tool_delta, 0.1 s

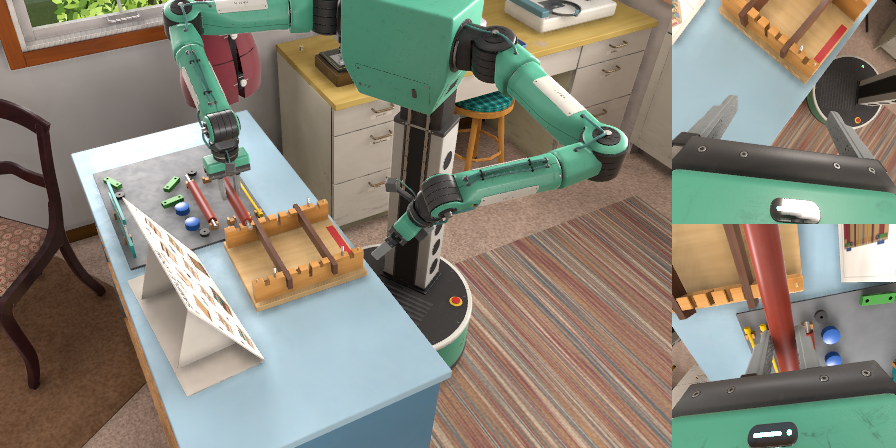R -278 1101 1415, 0 100 1, -90 0 -44, 27. L 130 1031 1154, -43 85 31, 57 -1 82, 110. Base. Camera 1267, 0 65 76, 100 0 0

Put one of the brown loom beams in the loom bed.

R554502507500501500473 L500500500 B500500500
